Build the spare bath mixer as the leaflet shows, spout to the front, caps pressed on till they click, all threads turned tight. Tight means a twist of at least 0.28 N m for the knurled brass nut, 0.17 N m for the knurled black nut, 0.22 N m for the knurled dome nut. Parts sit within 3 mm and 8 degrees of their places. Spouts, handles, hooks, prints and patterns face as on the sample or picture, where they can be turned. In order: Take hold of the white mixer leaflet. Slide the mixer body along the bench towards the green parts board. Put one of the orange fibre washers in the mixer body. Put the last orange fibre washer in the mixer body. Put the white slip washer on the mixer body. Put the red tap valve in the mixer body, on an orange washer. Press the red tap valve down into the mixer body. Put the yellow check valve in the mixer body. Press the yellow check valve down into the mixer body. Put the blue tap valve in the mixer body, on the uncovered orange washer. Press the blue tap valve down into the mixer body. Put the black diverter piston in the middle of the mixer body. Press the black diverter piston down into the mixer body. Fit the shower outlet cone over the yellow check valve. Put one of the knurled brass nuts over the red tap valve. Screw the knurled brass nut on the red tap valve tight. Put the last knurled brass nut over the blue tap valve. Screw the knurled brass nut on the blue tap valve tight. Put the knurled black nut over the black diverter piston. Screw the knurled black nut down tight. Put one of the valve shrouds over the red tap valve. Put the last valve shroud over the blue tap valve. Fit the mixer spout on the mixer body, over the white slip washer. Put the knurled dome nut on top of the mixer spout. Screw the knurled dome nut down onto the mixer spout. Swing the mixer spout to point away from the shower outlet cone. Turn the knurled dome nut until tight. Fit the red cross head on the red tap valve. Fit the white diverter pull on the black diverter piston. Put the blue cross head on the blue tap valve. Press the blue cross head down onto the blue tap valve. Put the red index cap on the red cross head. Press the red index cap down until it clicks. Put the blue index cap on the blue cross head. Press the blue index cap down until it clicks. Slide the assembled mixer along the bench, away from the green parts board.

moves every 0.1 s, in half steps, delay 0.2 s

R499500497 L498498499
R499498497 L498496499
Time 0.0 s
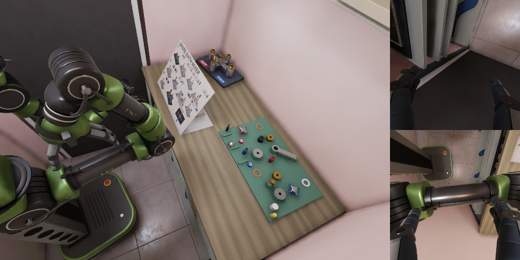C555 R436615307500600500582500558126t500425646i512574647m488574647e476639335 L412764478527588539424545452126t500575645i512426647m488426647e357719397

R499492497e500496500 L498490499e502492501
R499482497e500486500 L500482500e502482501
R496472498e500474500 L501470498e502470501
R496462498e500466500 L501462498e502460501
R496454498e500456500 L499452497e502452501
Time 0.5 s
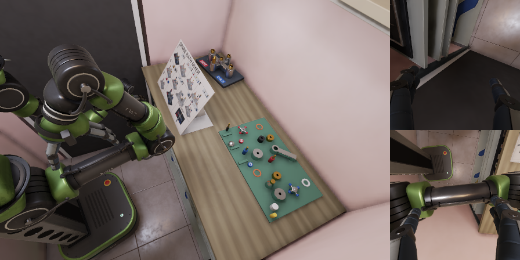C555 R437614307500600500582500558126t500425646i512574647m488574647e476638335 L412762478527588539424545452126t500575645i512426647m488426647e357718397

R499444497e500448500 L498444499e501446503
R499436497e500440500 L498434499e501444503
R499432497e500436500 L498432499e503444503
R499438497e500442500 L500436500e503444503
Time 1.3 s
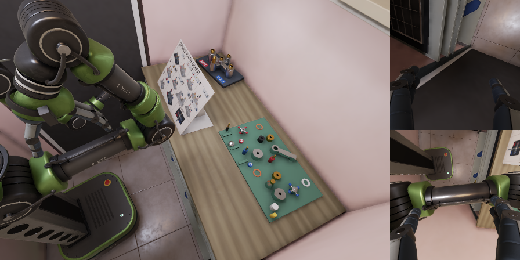C555 R436595307500600500582500558126t500425646i512574647m488574647e476620335 L412744478527588539424545452126t500575645i512426647m488426647e357702397

R499444497e500448500 L498444499e502444501
R498446499e500448500 L498444499e501444503
R498444499e500448500 L498442499e501444503
R497446497e500450500 L501444498e502444501
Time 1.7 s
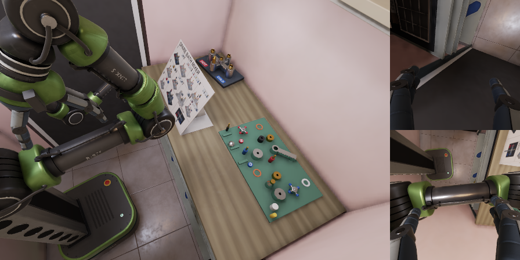C555 R437585307500600500582500557126t500425646i512574647m488574647e476609335 L412733478527588539424545452126t500575645i512426647m488426647e357691397

R497442497e500446500 L501442498e502444501
R497444497e500448500 L501444498e502444501
R499446497e500450500 L498446499e502444501
R499446497e500450500 L498444499e501444503
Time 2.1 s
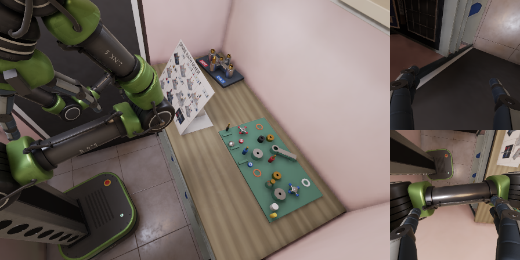C555 R436577307500600500582500557126t500425646i512574647m488574647e476602335 L412725478527588539424545452126t500575645i512426647m488426647e357684397

R499446497e500450500 L498444499e502444501
R499444497e500448500 L499442497e502444501
R499442497e500446500 L499442497e502444501
R499446497e500450500 L499444497e502444501
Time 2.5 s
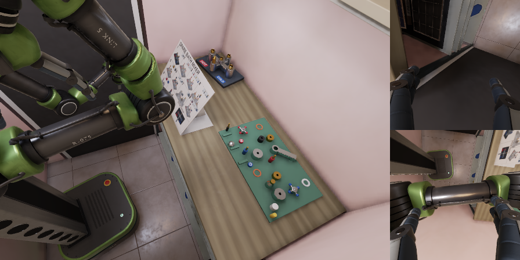C555 R437567307500600500582500558126t500425646i512574647m488574647e476591335 L412715478527588539424545452126t500575645i512426647m488426647e357672397

R497446497e500450500 L498446499e501444503
R496448498e500450500 L498446499e501444503
R496444498e500448500 L498442499e501444503
R498444499e500448500 L498444499e501444503
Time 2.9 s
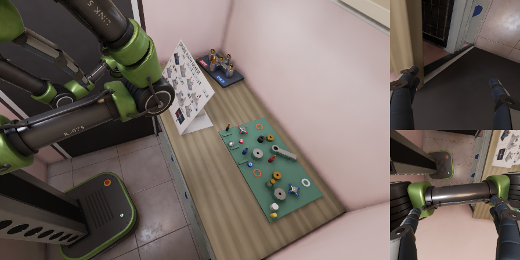C555 R437559307500600500582500557126t500425646i512574647m488574647e476584335 L412707478527588539424545452126t500575645i512426647m488426647e357666397

R499444497e500448500 L499444497e501444503
R499444497e500448500 L499444497e501444503
R499446497e500450500 L499444497e502444501
R497444497e500448500 L501442498e503444503
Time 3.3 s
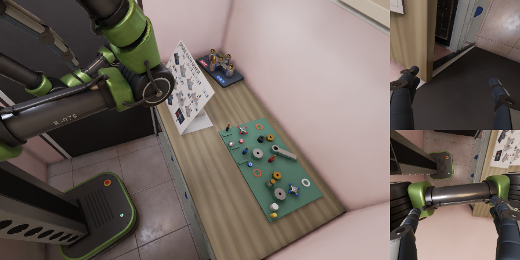C555 R436550307500600500582500558126t500425646i512574647m488574647e476575335 L412698478527588539424545452126t500575645i512426647m488426647e357657397

R497446497e500450500 L498444499e503444503
R497452497e500454500 L498450499e501444503
R499460497e499464497 L498458499e500446500
R499470497 L499470497e502458501
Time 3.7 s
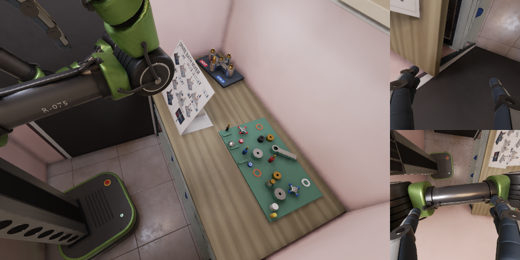C555 R436541307500600500582500557126t500425646i512574647m488574647e476566335 L412689478527588539424545452126t500575645i512426647m488426647e357647397

R499480497 L499480497e502474501
hold
hold
hold
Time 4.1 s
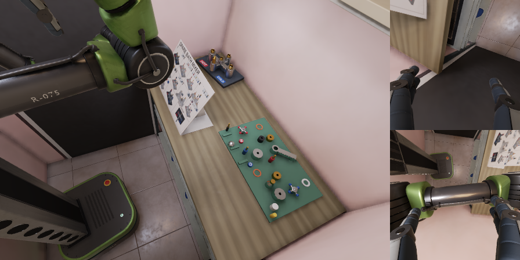C555 R436536307500600500582500557126t500425646i512574647m488574647e476560335 L412685478527588539424545452126t500575645i512426647m488426647e357640397

R500498494491502511500t500502500i500498500m500498500 L521492480502494494500t500497500i500503500m500503500
R502496490481506527500t500511500i500489500m500489500 L544488462503486488500t500489500i500511500m500511500
R503492482467510549500t500512500i500488500m500488500 L567484441505478483500t500488500i500512500m500512500
R505486476458512567500t500511499i500490499m500490499 L576482429504474480500t500489500i500511500m500511500
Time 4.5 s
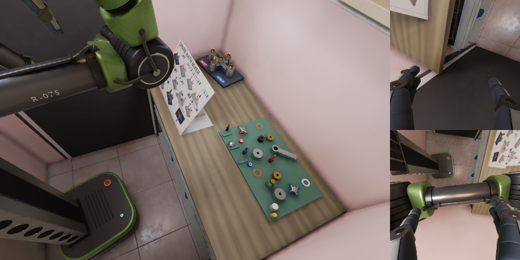C555 R436536307497600498582503557126t500427646i512572647m488572647e476560335 L413684477528587540426546451126t500573646i512428647m488428647e357640396

R509476471449514583500t500510499i500490499m500490499 L578478424502472479500t500489500i500511500m500511500
R514464471445516594500t500511500i500489500m500489500 L575476420500472478500t500489500i500511500m500511500
R522452477445518599500t500512500i500488500m500488500 L571476416499472480500t500489500i500511500m500511500
R531446482446518601500t500508500i500495500m500495500 L566476412497472481500t500489500i500511500m500511500
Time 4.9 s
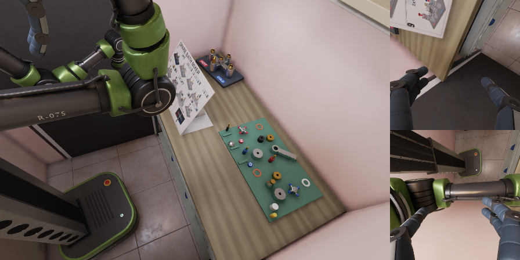C555 R437533303459588476576547545097t500442645i512556646m488556646e477575328 L426681466531583546439555442097t500557646i512444647m488444647e358641392

R546442488451518601500t500509500i500493500m500493500 L562474411495470485500t500489500i500511500m500511500
R559442492453516600500t500503500i500497500m500497500 L560474410493470484500t500489500i500511500m500511500
R576446494458516599500t500503500i500495500m500495500 L559472412493468486500t500489500i500512500m500512500
R588452497460516598500t500513499i500490500m500490500 L559472412493468486500t500488500i500512500m500512500
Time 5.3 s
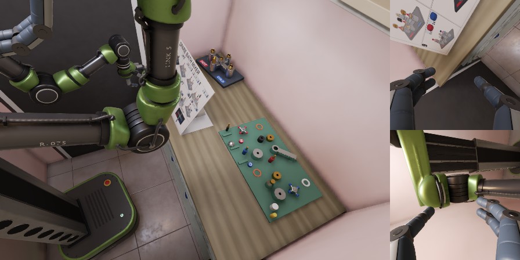C555 R441523300417541462537591517076t500454645i512547647m488547647e474597316 L437677452530581550456559432069t500544646i512457647m488457647e359642387

R598462497464516595500t500501500i500498500m500498500 L559470412492468488500t500488500i500512500m500512500
R609472497468516595500t500498500 L558470411492468488500t500495499i500504499m500504499
R616486495471516592500 L558468411492468488500t500484495i500512497m500512497
R622498491474516591500i500501500m500501500 L556468410492468488500t500496499i500503499m500503499
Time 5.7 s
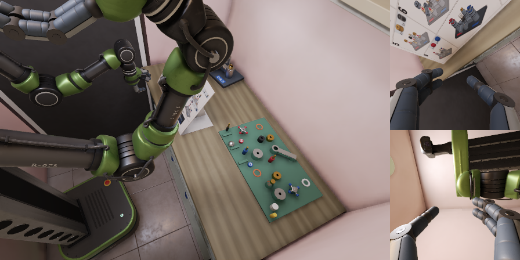C555 R456514299407482468483598494065t500460645i512541647m488541647e466614304 L447673437527581553473559424042t500530646i512471647m488471647e362641384

R626512488475516589500 L558468411491468490500t500488497i500510498m500510498
R628524483477516588500 L558466411489468489500t500505502i500498501m500498501
R627538478480516587500 L557466413489468491500t500505502
R625552473485516585500 L557464413489470491500
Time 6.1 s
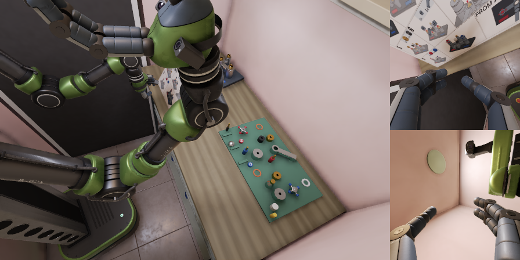C555 R478512298427434482436575484070t500456645i512543647m488543647e454627293 L457668422522582554492556418023t500519643i512479645m488479645e368640381

R620566469486516583500 L557464413490470492500i500498501m500498501
R616576463489514582500 L557464413490470492500
R608588457491514581500 L557464413490470492500
R601598452494514579500 L556464415490470492500
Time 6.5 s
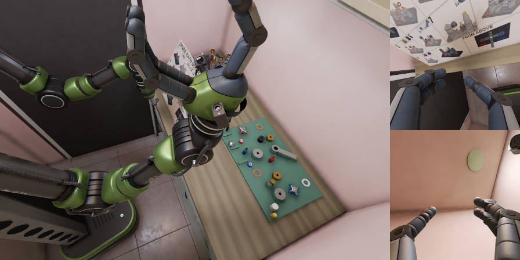C555 R500521294466406495407534487070t500456645i512543647m488543647e441636286 L467662407516584552509551415034t500526645i512475646m488475646e376637379

R592610449494516578500 L556462415490472492500
R583618443494516578500 L555460417489472491500
R570628438497514576500 L555458417489472491500
R559634433499514577500 L555458417489472491500
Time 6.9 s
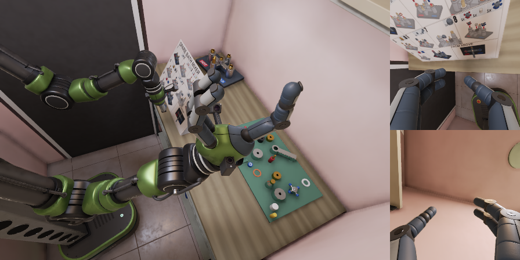C555 R519537287511401501401489494070t500456645i512543647m488543647e427642282 L477656393511586550526546415034t500526645i512475647m488475647e385633375

R545642432502514576500 L556458415490474492500
R533644434502516574500 L556458415490474492500
R519650432505516573500 L555458417490474492500
R505650433506516571500 L555456419490474492500
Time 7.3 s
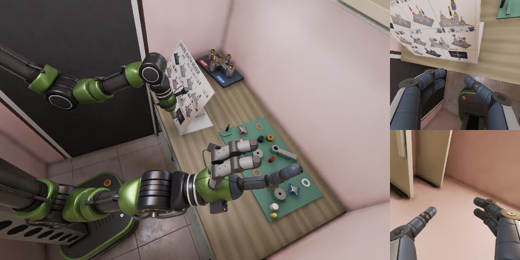C555 R531564274557418498418443503070t500456645i512543647m488543647e412645279 L488649377506589546543539419034t500526645i512475647m488475647e396625368

R492652434508514572500 L555454419490474492500
R480652438508514570500 L555454419490474492500
R466652439510514571500 L555454419490476492500
R452652442511516569500 L555452419490476492500
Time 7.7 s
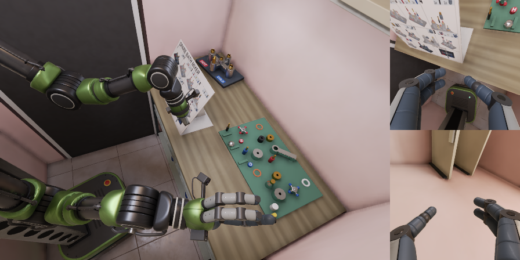C555 R533586264582443491443418507070t500456645i512543647m488543647e403646279 L496643365504590543555534424034t500526645i512475647m488475647e403618364

R440650446513516570500 L555452419489476491500
R429646452515516569500 L555450419489476491500
R418642458515514569500 L554452420489476489500
R407636462518514568500 L554450420491474490500
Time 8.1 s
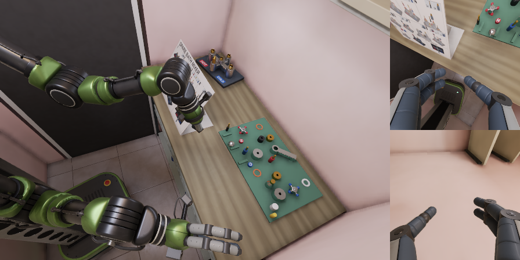C555 R526613254596480481480402504070t500456645i512543647m488543647e394646281 L506635351501593538567527431034t500526645i512475647m488475647e411608358

R397630467518514568500 L554452420491474490500
R388622472520514568500 L556452421491474490500
R387608480519514564500 L552458426491474490500
R391594486519514559500 L545466436493476491500
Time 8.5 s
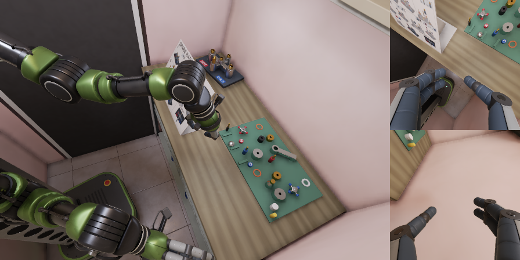C555 R511637248594520473519402494070t500456645i512543647m488543647e387645284 L515628338501594533578520441034t500526645i512475647m488475647e418594351

R408570493517512548500 L526478457494484493500
R428550497513508538500
R455526499508506523500 L500496496
hold
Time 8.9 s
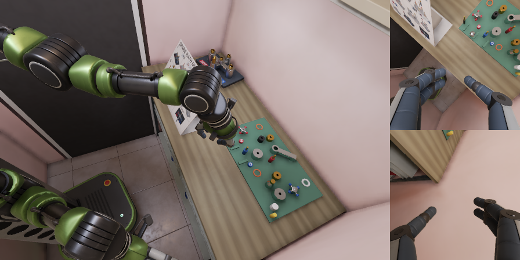C555 R494653245581551471548414482070t500456645i512543647m488543647e383644286 L523623327501595530586515450034t500526645i512475647m488475647e424575345

hold
hold
R498500499
hold
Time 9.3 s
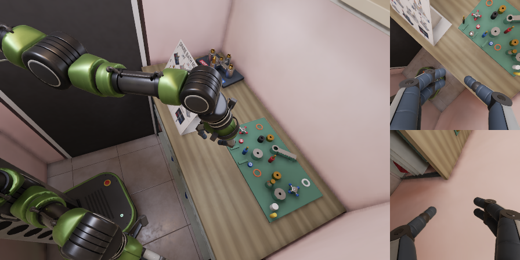C555 R490656245576558470554418479070t500456645i512543647m488543647e383644286 L523623327501596529586514451034t500526645i512475647m488475647e424574344

hold
hold
R495496502
hold
hold
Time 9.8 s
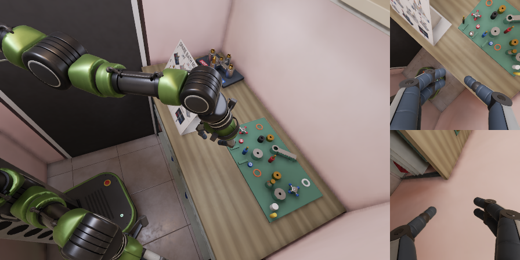C555 R490656245576558470554418479070t500456645i512543647m488543647e383644286 L523623327501596529586514450034t500526645i512475647m488475647e424574344

hold
hold
B501497505
B502492514
B504486526
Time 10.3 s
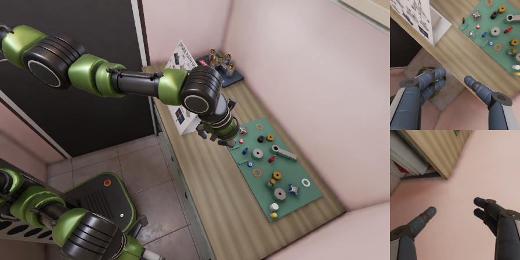C555 R490656246576558471554418479070t500456645i512543647m488543647e383644286 L523623328501596529586514451034t500526645i512475647m488475647e424574344

B506481537
B508475546
B510470555
B511466563
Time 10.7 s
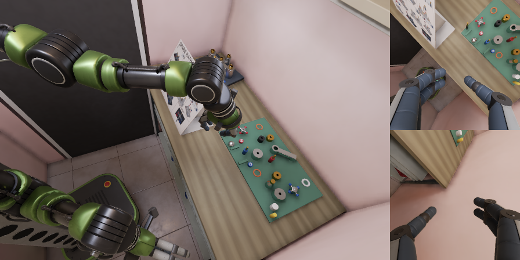C555 R500656253578558477555418484070t500456645i512543647m488543647e389644285 L526623337499596529590514458034t500526645i512475647m488475647e426574346

B513464570
B514461576
B515458580
B516456583
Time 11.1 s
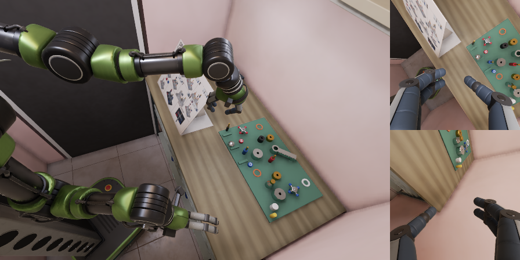C555 R524656276581558494558418496070t500456645i512543647m488543647e410644285 L532623364493596528596514478034t500526645i512475647m488475647e432574352

B516456584
B516456584
B515457583
B515458580
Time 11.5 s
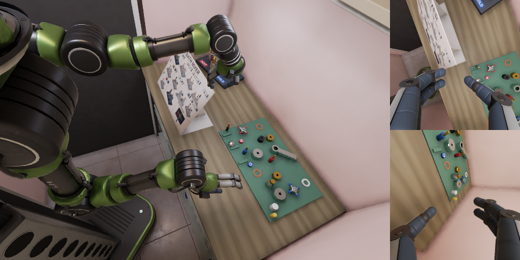C555 R542656304581558511557419508070t500456645i512543647m488543647e426644287 L531623392487596526599514498034t500526645i512475647m488475647e436574358

B514461575
B513464569
B511467563
R497498497 B510471555
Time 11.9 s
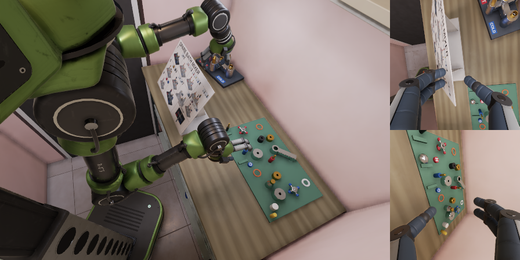C555 R555656337576558529554419521070t500456645i512543647m488543647e445644295 L524623420481596522597514521034t500526645i512475647m488475647e439574366

B508476545
B506481535
B503487525
B502493515
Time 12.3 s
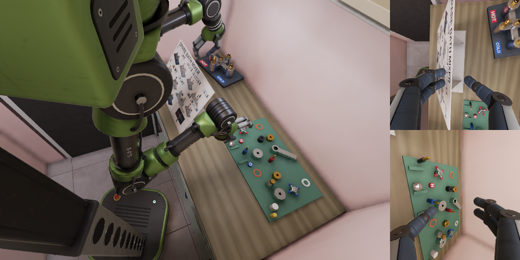C555 R559656360571558540551419529070t500456645i512543647m488543647e458644303 L517623438478596519593514535034t500526645i512475647m488475647e440575372

hold
hold
hold
hold
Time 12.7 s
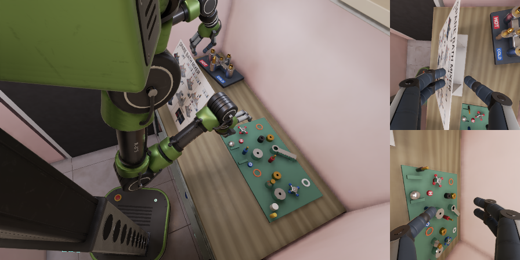C555 R559656366569558543549418530070t500456645i512543647m488543647e461644306 L514623442478596518591514538034t500526645i512475647m488475647e440575374

hold
L498516492
L494532487
L491546484
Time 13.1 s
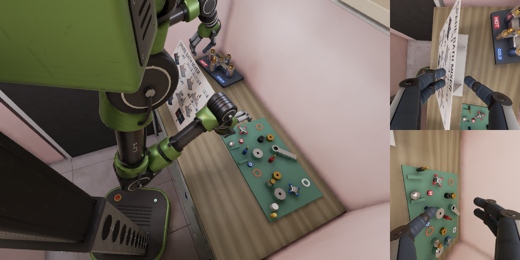C555 R559656366569558543549418530070t500456645i512543647m488543647e461644306 L513623442477596519591514538034t500526645i512475647m488475647e440574374

L489548484
L489550484
L490550486
L489550489
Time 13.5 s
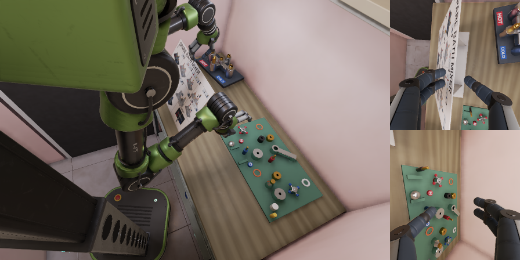C555 R559656366569558543549418530070t500456645i512543647m488543647e461644306 L513630440477596519591514538034t500526645i512475647m488475647e439580372

L485550490
L480548489
L477542490
L481528491
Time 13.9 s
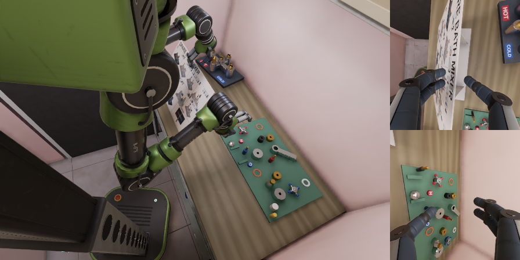C555 R559656366569558543549418530070t500456645i512543647m488543647e461644306 L511639438477596519591514538034t500526645i512475647m488475647e438586371

hold
L495504495
Lt500496500i500504500m500504500
Lt500495500i500505500m500505500
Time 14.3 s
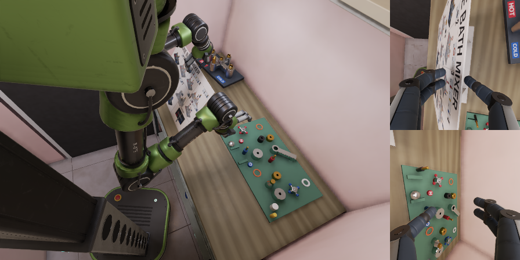C555 R559656366569558543549418530070t500456645i512543647m488543647e461644306 L509644437478596519591514538034t500526645i512475647m488475647e435593369

Lt500495500i500505500m500505500
Lt500495500i500505500m500505500
Lt500495500i500505500m500505500
Lt500495500i500505500m500505500
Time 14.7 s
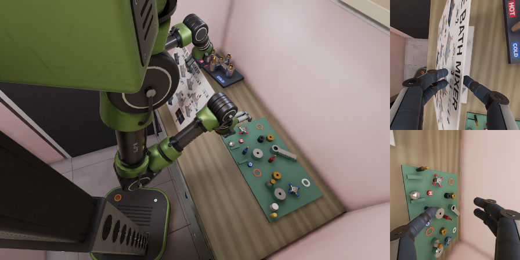C555 R559656366569558543549418530070t500456645i512543647m488543647e461644306 L509644437477596519591514538024t500521645i512480647m488480647e435593369

Lt500495500i500505500m500505500
Lt500495500i500505500m500505500
Lt500495500i500505500m500505500
Lt500495500i500505500m500505500
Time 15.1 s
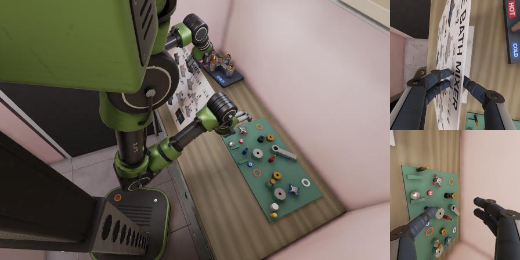C555 R559656366569558543549418530070t500456645i512543647m488543647e461644306 L509644437477596519591514538012t500515645i512485647m488485647e435593369

Lt500495500i500506500m500506500
Lt500499500i500506500m500506500
Lt500499499i500503499m500502499
Lt500488494i500508496m500510495
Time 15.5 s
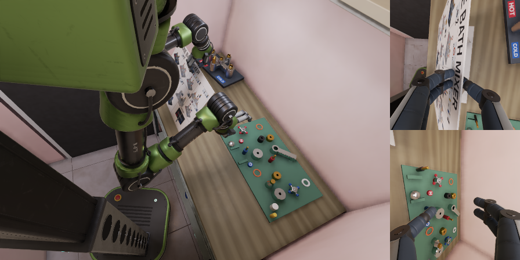C555 R559656366569558543549418530070t500456645i512543647m488543647e461644306 L509644437478596519591514538003t500510646i512491647m488490648e435593369

Lt500476487i500516492m500518491
Lt500469480i500521488m500524487
Lt500471481
hold
Lt500472482
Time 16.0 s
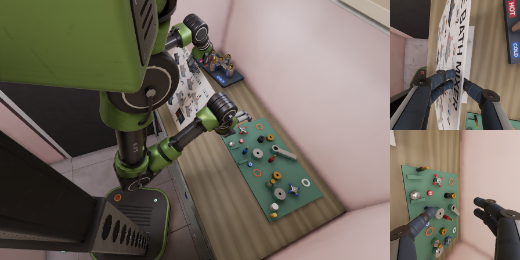C555 R559656366569558543549418530070t500456645i512543647m488543647e461644306 L509644437477596518591514538000t500508645i512494646m488492646e435592370

hold
hold
L479488491501498498500
L458478482
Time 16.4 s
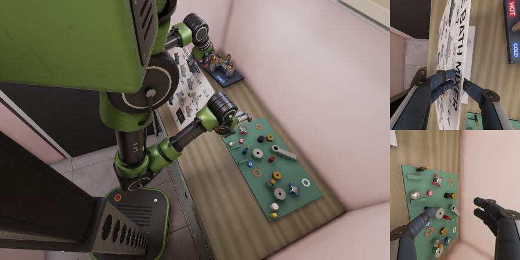C555 R559656366569558543549418530070t500456645i512543647m488543647e461644306 L509644437477596518591515538000t500508645i512494646m488492646e435592370

L439472475
L432470471
L430472469
L430474469
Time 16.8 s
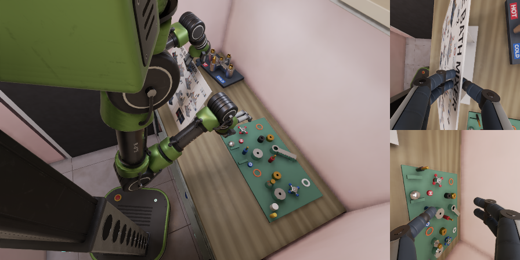C555 R559656366569558543549419530070t500456645i512543647m488543647e461644306 L504641436478596519591514539000t500508644i512494646m488492646e432600368

L430478469
L432476471
L442458476
L448440483500498500500
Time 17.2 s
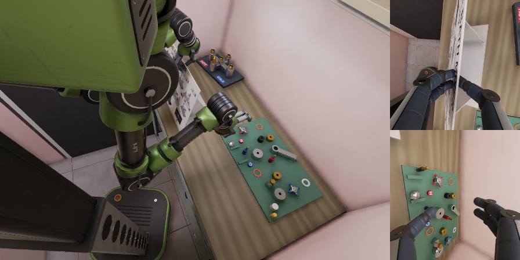C555 R559656366569558543549418530070t500456645i512543647m488543647e461644306 L493637431478596519591513539000t500507644i512493646m488492646e425611364

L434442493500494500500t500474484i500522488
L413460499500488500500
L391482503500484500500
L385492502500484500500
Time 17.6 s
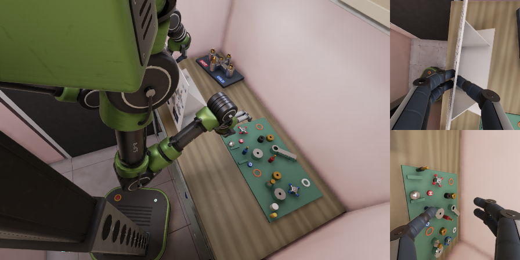C555 R559656366569558543549418530070t500456645i512543647m488543647e461644306 L484630428478596519591513540000t500506643i512493646m488492646e421615363

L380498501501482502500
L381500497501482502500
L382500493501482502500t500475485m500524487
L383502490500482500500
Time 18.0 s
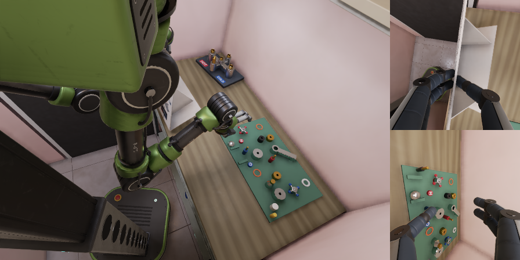C555 R559656366569558543549418530070t500456645i512543647m488543647e461644306 L466628429477596517587513548000t500506643i512493646m488492646e412622363

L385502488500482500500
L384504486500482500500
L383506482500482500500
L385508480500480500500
